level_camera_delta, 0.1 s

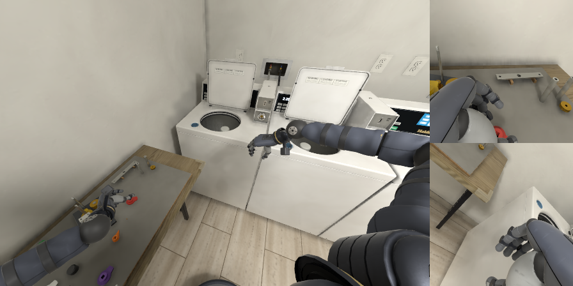R 209 497 493, 3 99 13, -90 -3 44, 39, tips 15 19 125, 21 74 126, 4 74 125, -12 74 122, -28 76 110. L -389 573 333, 25 68 69, 94 0 -34, 29, tips 15 -17 124, 15 -77 125, 6 -43 74, -10 -40 66, -21 -39 60. Base. Camera 1510, 0 65 76, 100 0 0

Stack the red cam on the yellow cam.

R500500500500500500501t500500500i500501500m500500500r500500500l500500500 L499503500487521506501t500500500i500500500m500500499r500500500l501500499 B500500500
